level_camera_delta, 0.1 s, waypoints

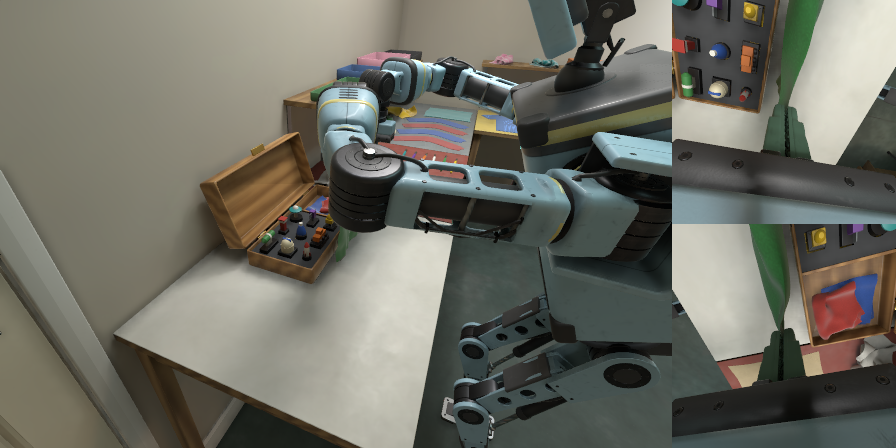R 108 366 884, 0 100 -1, -92 1 39, 2. L 33 364 707, 0 100 -1, 93 -1 -38, 2. Base. Camera 1374, 1 55 84, 100 -3 0

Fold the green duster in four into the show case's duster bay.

R522520490500500500498 L521520491500499500498 B501500500
